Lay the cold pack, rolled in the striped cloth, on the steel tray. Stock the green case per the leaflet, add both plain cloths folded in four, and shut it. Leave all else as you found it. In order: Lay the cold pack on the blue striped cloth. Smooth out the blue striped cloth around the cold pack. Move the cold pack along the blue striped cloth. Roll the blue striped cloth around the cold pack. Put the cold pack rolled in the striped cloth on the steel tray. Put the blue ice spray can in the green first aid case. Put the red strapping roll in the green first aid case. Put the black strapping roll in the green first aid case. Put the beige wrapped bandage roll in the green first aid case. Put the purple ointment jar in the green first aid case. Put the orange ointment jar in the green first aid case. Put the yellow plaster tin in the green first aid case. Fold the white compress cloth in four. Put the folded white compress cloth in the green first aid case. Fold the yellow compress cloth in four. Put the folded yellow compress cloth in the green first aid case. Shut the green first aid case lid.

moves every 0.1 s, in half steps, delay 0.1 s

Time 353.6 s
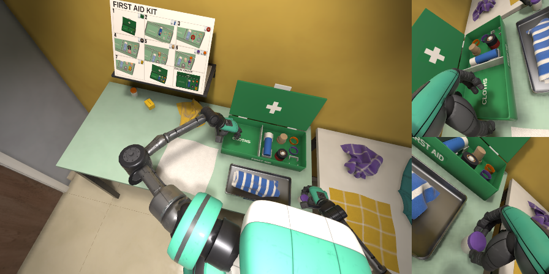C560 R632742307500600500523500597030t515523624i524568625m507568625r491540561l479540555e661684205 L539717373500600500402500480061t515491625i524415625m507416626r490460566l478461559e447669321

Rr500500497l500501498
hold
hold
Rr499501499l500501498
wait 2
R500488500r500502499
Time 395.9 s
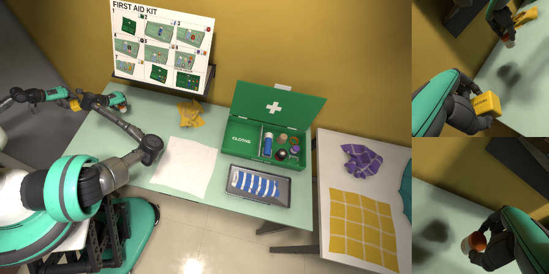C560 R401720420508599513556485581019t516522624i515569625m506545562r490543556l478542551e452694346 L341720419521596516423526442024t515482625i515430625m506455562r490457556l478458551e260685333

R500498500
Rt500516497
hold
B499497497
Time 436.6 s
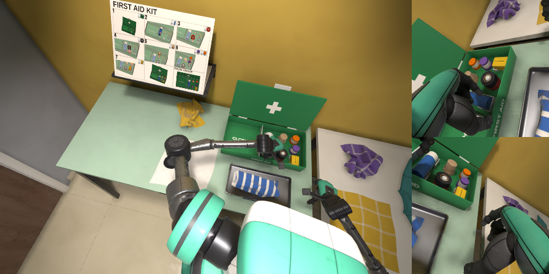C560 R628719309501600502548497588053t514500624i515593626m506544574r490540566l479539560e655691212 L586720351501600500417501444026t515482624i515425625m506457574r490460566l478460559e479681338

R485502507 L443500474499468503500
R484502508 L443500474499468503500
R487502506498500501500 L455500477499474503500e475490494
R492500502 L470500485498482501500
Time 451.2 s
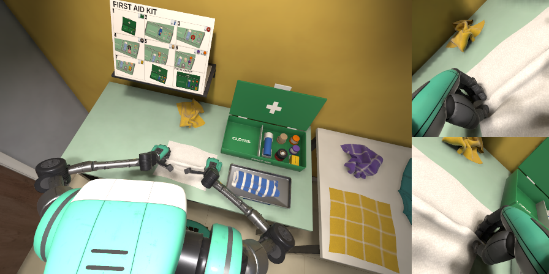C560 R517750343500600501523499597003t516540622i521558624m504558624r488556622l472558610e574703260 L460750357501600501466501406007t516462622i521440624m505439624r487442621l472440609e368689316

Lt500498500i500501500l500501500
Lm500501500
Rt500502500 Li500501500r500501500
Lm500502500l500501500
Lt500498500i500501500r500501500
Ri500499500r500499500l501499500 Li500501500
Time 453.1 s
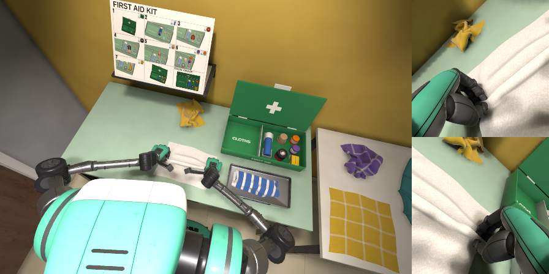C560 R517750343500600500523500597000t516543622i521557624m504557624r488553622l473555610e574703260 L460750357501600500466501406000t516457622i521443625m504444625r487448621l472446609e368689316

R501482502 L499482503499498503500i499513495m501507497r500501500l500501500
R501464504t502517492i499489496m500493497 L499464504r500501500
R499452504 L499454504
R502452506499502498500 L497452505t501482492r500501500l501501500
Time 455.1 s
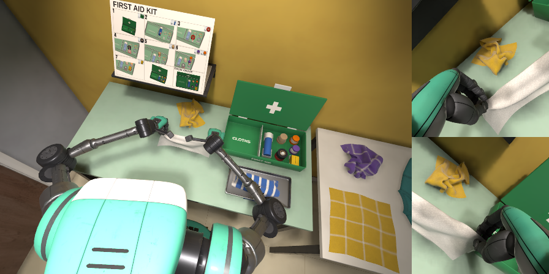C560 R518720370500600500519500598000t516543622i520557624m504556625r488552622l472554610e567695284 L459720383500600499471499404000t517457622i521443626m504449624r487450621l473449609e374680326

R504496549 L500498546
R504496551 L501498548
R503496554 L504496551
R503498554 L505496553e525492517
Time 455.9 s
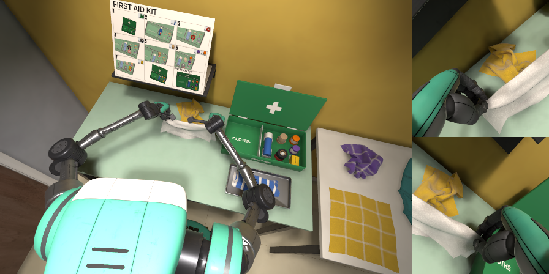C560 R519719389500600499519501598000t516543622i520557624m504556625r488552622l472554610e559692295 L460720401500600499471499404000t517457622i521443626m504449624r487450621l473449609e382679331

R501498502
hold
hold
hold
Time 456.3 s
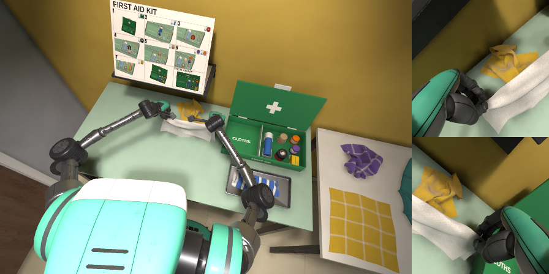C560 R519719390500600500519500598000t516543622i520557624m504556625r488552622l472554610e558691295 L460720402500600500471500404000t517457622i521443626m504449624r487450621l473449609e382679332

hold
R499500498
R497500499 L498500501
hold
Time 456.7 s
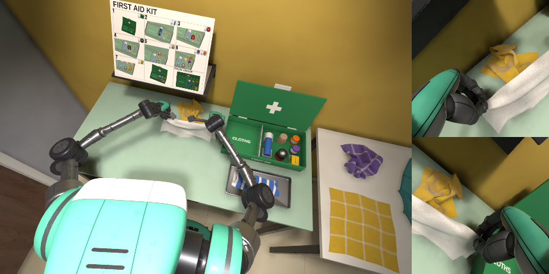C560 R519719390500600500519500598000t516543622i520557624m504556625r488552622l472554610e558691295 L460720402500600500471500404000t517457622i521443626m504449624r487450621l473449609e382679332

hold
hold
R502492499 L499492498
R501484497502498499500 L499484498504500499500
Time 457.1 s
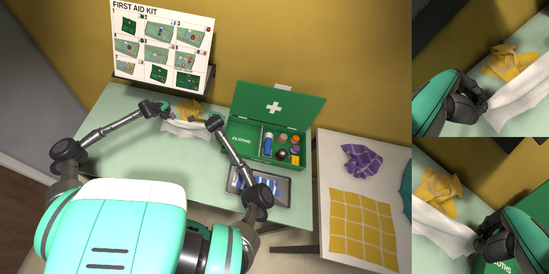C560 R519719390500600500519500598000t516543622i520557624m504556625r488552622l472554610e558691295 L460720402500600500471500404000t517457622i521443626m504449624r487450621l473449609e382679332

R500478494506498498500 L497478499508500498500
R501480489510500499500 L494480496510500497500
R498494482514500498500 L492494488511498496500
R495510472516500497500 L493510479516500497500
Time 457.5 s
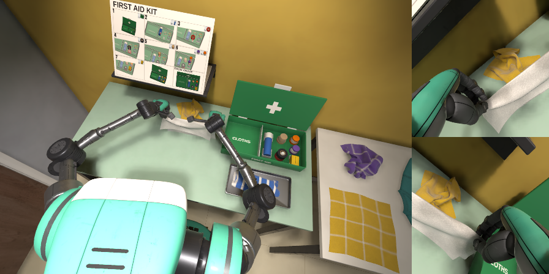C560 R519715389501600505519494598000t516543622i520557624m504556625r488552622l472554610e561692293 L459716402502600505471506404000t517457622i521443626m504449624r487450621l473449609e379679330

R493524465516500497500 L490524470518500496500
R492528463516500497500e524520458 L490528463517500494500
R492528463516500497500 L489528461515500495500
R492524463516500497500 L490524463515500495500
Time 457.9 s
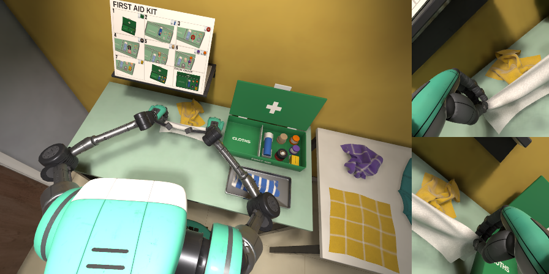C560 R518720383503599516518484597000t516543622i520557624m504556625r488552622l472554610e564696286 L458720397504599516472517405000t517456622i521443626m504449624r487450621l473449609e373681325

R492522463516500497500 L491522465515500495500
R491520465514500498500 L491520467513500496500
R491520465514500498500 L491520467513500496500
R493520465514500498500 L491520467513500496500
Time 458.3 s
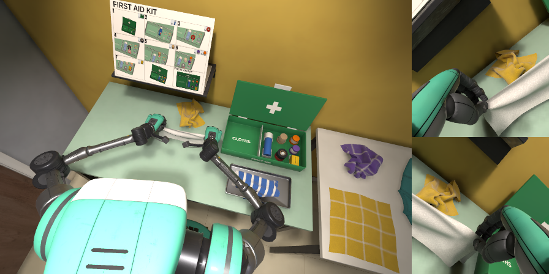C560 R516725375506596529518471594000t516543622i520557624m504556625r488552622l472554610e568701276 L456725389508596528473529408000t517456622i521443626m504449624r487450621l473449609e366683318

R493520465514500498500i500488496 L491520467513500496500
R493520465514500498500 L491520467514500498500e480502479
R491518465514500498500 L491520467514500498500
R491520467514500498500t501517493m500494498e508508468 L491520467513500496500
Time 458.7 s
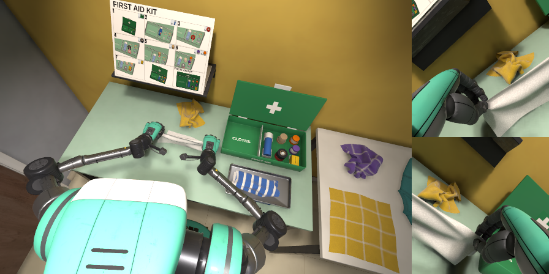C560 R514729368507592539517460590000t517543622i521557625m504555624r488552622l472554610e570704268 L454729382511592538474540412000t517456622i521443626m504449624r487450621l473449609e361684313

R491522467514500498500e506506468 L491522467513500496500
R493522466514500498500m501494498l500499500e504508467 L491524467515500495500
R493524466514500498500t501518492i499487495m501493497r500499500e502512468 L492524469515500495500
R494524468514500498500e500512468 L492526469513500496500
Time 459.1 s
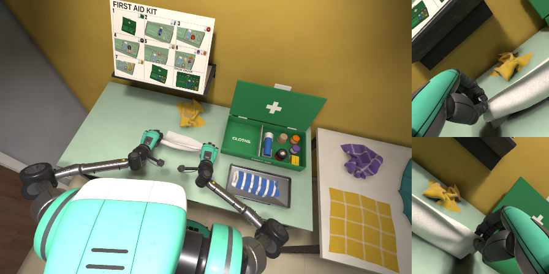C560 R512733361509587548516451586000t517544622i522557625m504555625r488552622l472554610e571706261 L452734375514587548475550417000t517456622i521443626m504448624r487450621l473449609e359686307

R492526469514500498500e498510469 L493526471513500496500
R492524469516500497500r500499500l500499500e497510472 L493524471514500498500
R493524466516502497500e497510472 L492526469514500498500
R493524466514502498500 L492526469513500496500
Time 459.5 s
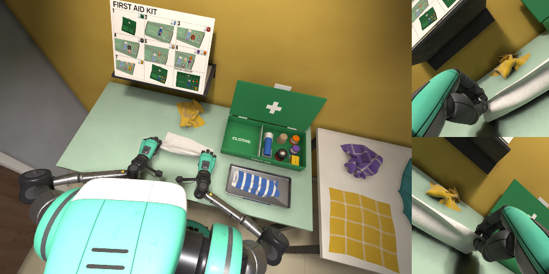C560 R511738355511581558515441580000t517544622i522557625m504554625r488551622l472553610e571708255 L451739369516581556477558422000t517456622i521443626m504448624r487450621l473449609e357689303

R492522469512500498500 L492524469513500496500
R492524469511500496500 L492524469513500496500
R494522468511500496500 L492522469511500496500
R494522468512500498500 L494520468511500496500
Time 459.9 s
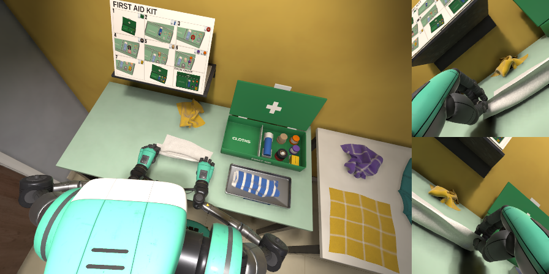C560 R509742349513576564514435574000t517544622i522557625m504554625r488550622l472552610e570709251 L449743364519575563478566428000t517456622i521443626m504448624r487450621l473449609e357691300

R494516477510500499500 L494516477510500497500
R495510485 L498512486
R498504492502500499500 L498504494
hold
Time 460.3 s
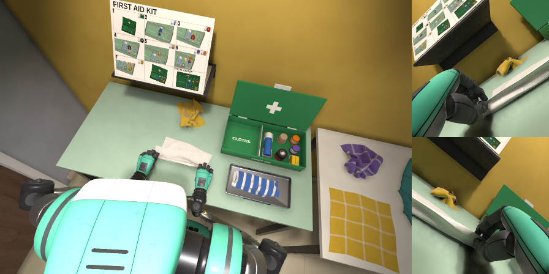C560 R508746343513571569513430570000t517544622i522557625m504554625r488550622l472552610e569711247 L449746358520571567480570432000t517456622i521443626m504448624r487450621l473449609e357693298

hold
L500500500
hold
R499500498 L499500496
R500500494 L498500492
R498500486498500501500 L495500485498500501500
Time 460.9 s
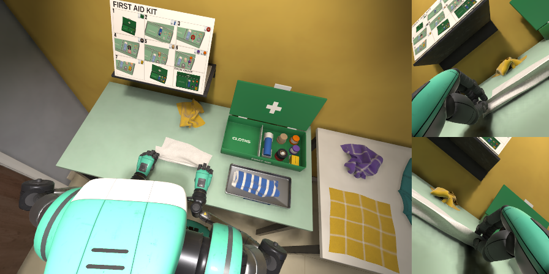C560 R508746343513571569513429570000t517544622i522557625m504554625r488550622l472552610e569711247 L448746358520571567480570432000t517456622i521443626m504448624r487450621l473449609e357693297

R496498480496500501500 L495500478
R494500477496500501500 L494500475496500501500
R494500477496500501500 L494498475
R495500478496500501500 L494500475497500503500
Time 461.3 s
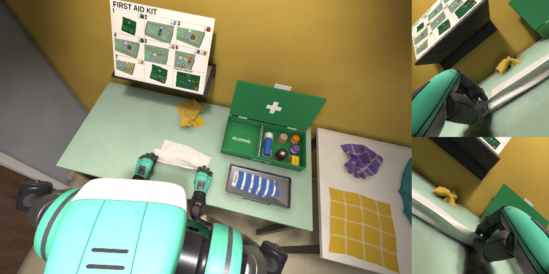C560 R507746339513573568513431571000t517544622i522557625m504554625r488550622l472552610e569710245 L447747353520573566479569430000t517456622i521443626m504448624r487450621l473449609e355692296

R495500478496500501500 L494500475497500503500
R495500478496500501500 L494500475496500501500
R495498478496500501500e503496497 L494500475496500501500
R495500478496500501500e503496497 L494500475496500501500
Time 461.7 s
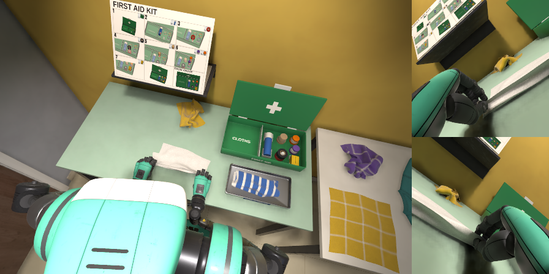C560 R506746334512575566514433573000t517544622i522557625m504554625r488550622l472552610e570710243 L446747348519574564478567429000t517456622i521443626m504448624r487450621l473449609e354690294

R496500480496500501500e503498495 L494500477496500501500
R495500485 L496500482
R496500489497500499500 L499500490498500501500
L499500496
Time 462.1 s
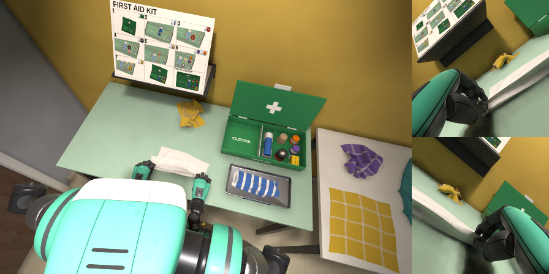C560 R505746330512576564514435575000t517544622i522557625m504554625r488550622l472552610e570710242 L445747343518576562478565427000t517456622i521443626m504448624r487450621l473449609e353690293

L499500498
hold
hold
R499496496498500501500 L499498496498500501500t501482492i499515494
R499496492496500501500t500509496i498492497m500498499r500504500l499504500 L498496492496500501500t500490495i499509496m500499499r500496501l499495500
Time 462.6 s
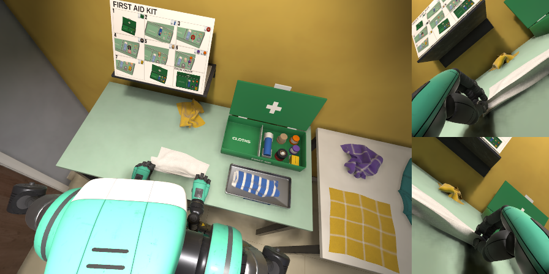C560 R505746330512576563514436575000t517544622i522557625m504554625r488550622l472552610e570710242 L445747343518576562478565427000t517456622i521443626m504448624r487450621l473449609e353689293

R499496490494500502500t499494501i499503500m500507500r500511500l498511500 L498494492494500502500t499506500i500498499m500490501r500489501l499488501
R499496492494500502500t499483502i499510500m500512500r500513500l500514500 L498494492494500502500t498517502i500491500m500488501r500486500l499484500
R501496496t499481502i500511500m500513500 Lt498519502i500489500m500486501l501487500
R499498498r500509500l500508500 Lt499514502r500492499l500492499
